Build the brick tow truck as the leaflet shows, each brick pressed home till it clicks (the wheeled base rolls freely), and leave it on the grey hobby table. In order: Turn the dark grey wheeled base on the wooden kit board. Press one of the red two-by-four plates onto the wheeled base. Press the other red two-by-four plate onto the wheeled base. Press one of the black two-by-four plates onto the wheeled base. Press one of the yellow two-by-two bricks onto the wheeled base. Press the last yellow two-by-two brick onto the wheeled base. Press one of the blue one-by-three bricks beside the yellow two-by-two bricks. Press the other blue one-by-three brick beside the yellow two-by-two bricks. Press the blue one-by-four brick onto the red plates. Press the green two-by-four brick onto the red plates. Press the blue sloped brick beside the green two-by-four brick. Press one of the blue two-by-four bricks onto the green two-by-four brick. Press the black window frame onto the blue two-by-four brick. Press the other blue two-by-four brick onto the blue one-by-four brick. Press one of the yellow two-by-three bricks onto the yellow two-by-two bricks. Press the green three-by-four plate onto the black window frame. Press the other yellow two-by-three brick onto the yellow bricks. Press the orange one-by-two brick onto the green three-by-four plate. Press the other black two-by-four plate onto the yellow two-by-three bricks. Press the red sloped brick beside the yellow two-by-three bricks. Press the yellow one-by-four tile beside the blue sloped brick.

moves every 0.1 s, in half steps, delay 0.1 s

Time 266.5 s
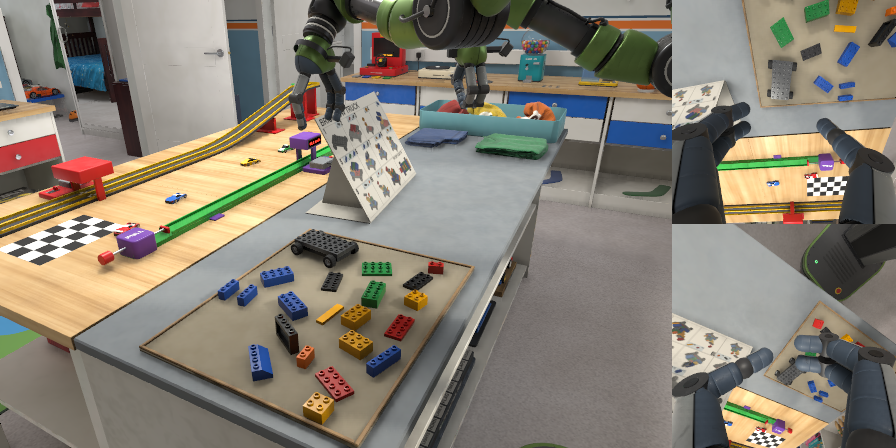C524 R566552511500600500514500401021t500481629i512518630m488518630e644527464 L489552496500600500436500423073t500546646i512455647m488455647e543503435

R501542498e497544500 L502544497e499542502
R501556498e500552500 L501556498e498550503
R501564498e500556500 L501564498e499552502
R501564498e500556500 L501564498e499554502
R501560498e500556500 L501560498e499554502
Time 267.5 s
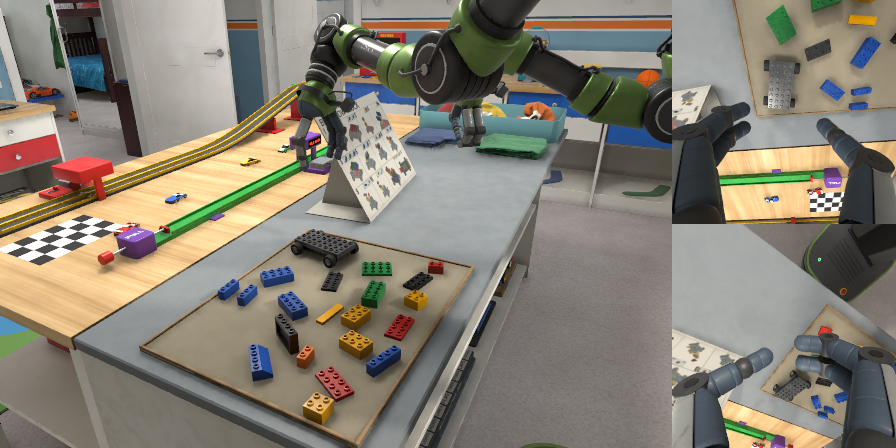C524 R566573511500600500514500401021t500481629i512518630m488518630e645547463 L489574496500600500436500423073t500546646i512455647m488455647e543523435

R501554498e496556502 L500554497e499554502
R500554497e496556502 L502554497e499554502
R500554497e497556500 L502554497e499554502
R501552498e496556502 L502552497e499554502
R501554498e497556500 L501554498e499554502
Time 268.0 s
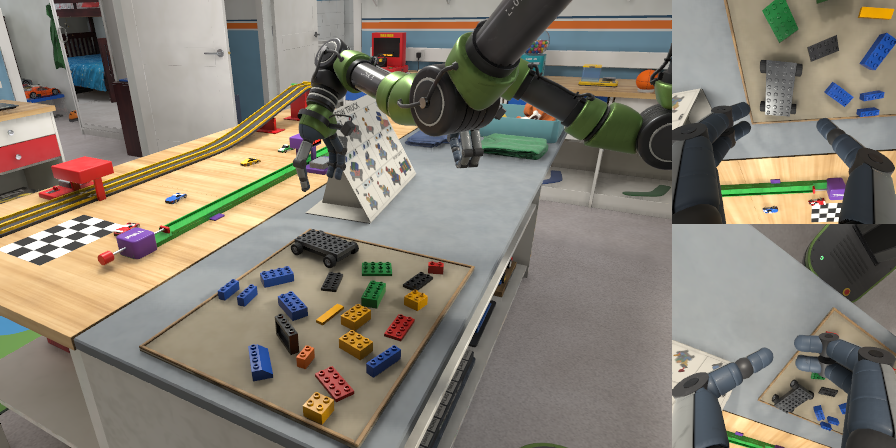C524 R566585511500600500514500401021t500481629i512518630m488518630e645558463 L489585496500600500436500423073t500546646i512455647m488455647e543534434

R501552498e497556500 L501554498e498554503
R501556498e497556500 L501556498e498554503
R501556498e497556500 L501554498e499554502
R501552498e496556502 L501550498e499554502
R501542498e493556502 L501540498e498552503
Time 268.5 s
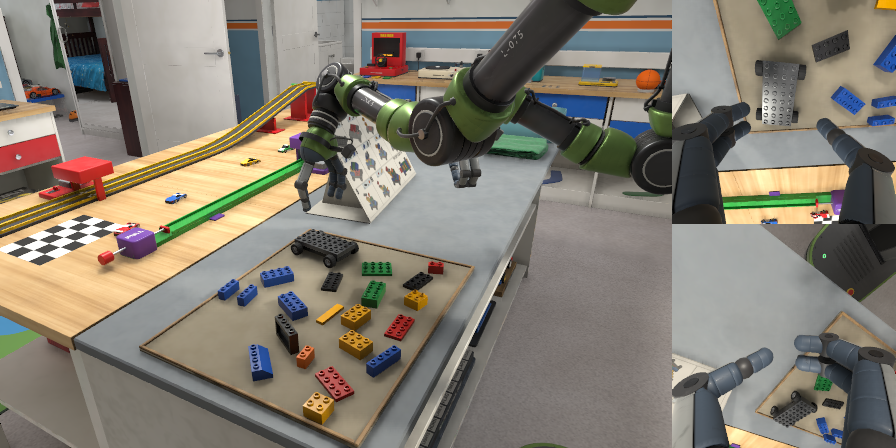C524 R566596511500600500514500401021t500481629i512518630m488518630e645569463 L489596496500600500436500423073t500546646i512455647m488455647e543545434

R501526498e493542502 L501528498e498538503
hold
hold
hold
L503528502
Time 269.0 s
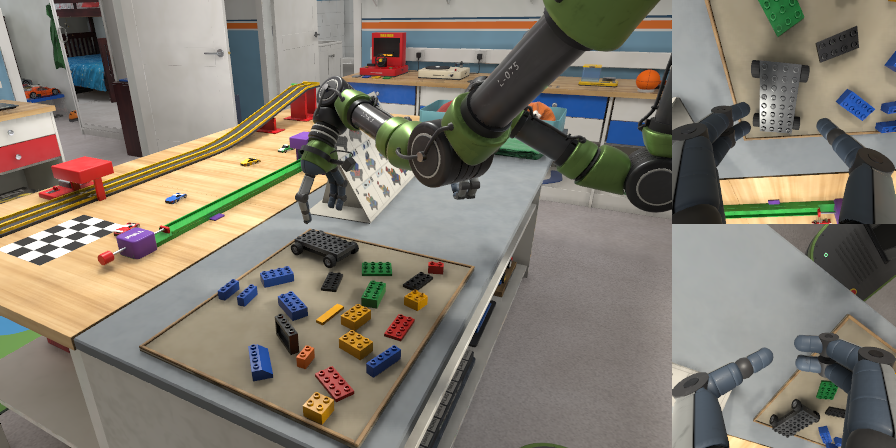C524 R566601511500600500514500401021t500481629i512518630m488518630e644577464 L489602496500600500436500423073t500546646i512455647m488455647e543553435

L503556510
L505576514
L505578516500500500500
L504566511
R501500498 L504556505
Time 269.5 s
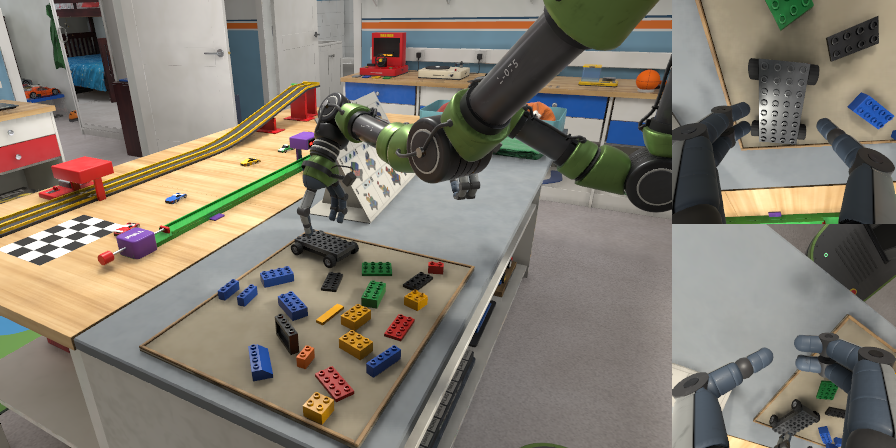C524 R566602511500600500514500401021t500481629i512518630m488518630e644577464 L490612498500600500436500423073t500546646i512455647m488455647e543551436

L503546500
L502538497
L502528497
L501518498
hold
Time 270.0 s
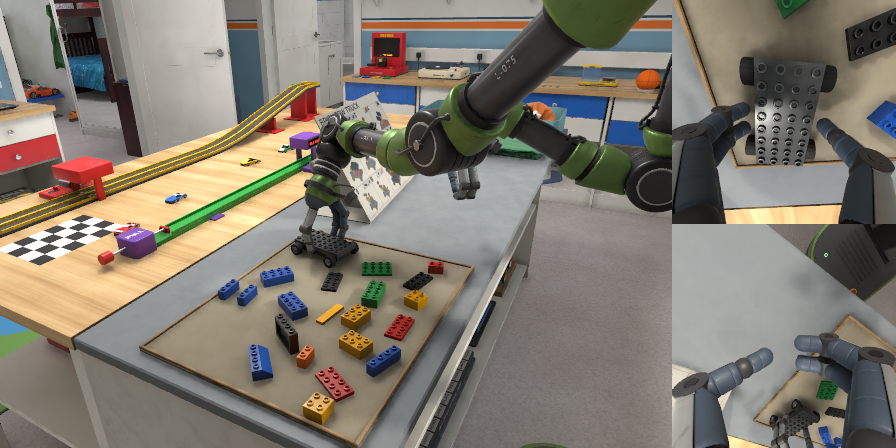C524 R566602511500600500514500401021t500481629i512518630m488518630e644577464 L490622499500600500436500423073t500546646i512455647m488455647e542549438

hold
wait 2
Lt500495494i500505494m500505494
hold
Lt500495493i500505493m500505493
Lt500496493i500504493m500504493
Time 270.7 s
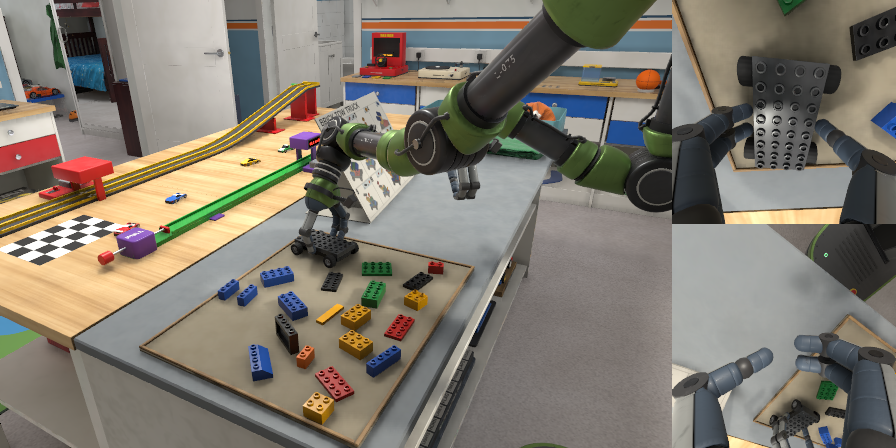C524 R566602511500600500514500401021t500481629i512518630m488518630e644577464 L490623499500600500436500423064t500542642i512460642m488460642e542549438

Lt500496495i500505493m500505493
Lt500498501i500501501m500501501
Lt500495502i500502503m500502503
Lt500492501i500504503m500504503
L501494498t500492500i500506501m500506501
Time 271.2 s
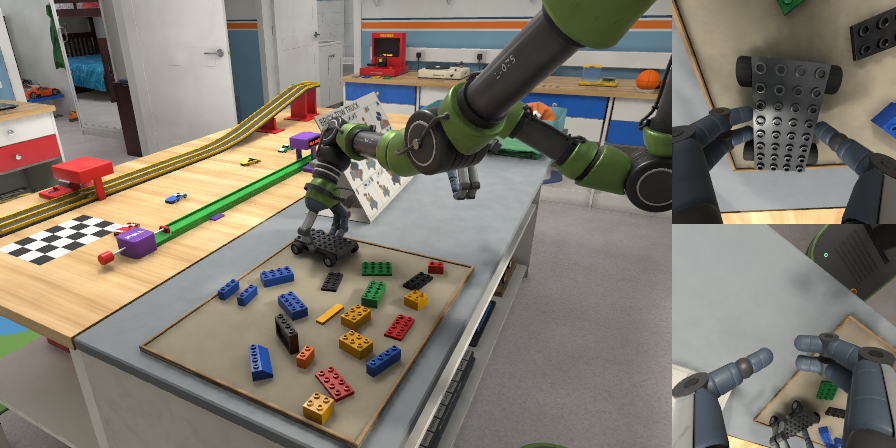C524 R566602511500600500514500401021t500481629i512518630m488518630e644577464 L490623499500600500436500423061t500540638i512462638m488462638e542549438

L501490498t500493499i500507499m500507499
L501484498500504500500
L500476497500510500500t500493498
L501474496500526500500
L501476496500546500500
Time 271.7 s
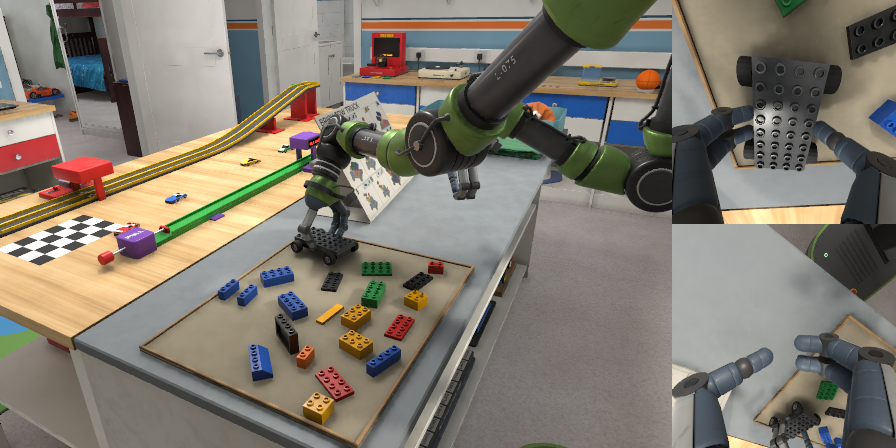C524 R566602511500600500514500401021t500481629i512518630m488518630e644577464 L490621499500600500435500424059t500539638i512462639m488462639e542550438

L499484494500570500500
L496486495500590500500
L498490493500602500500
L496490492502610501500
L496492492500612503500
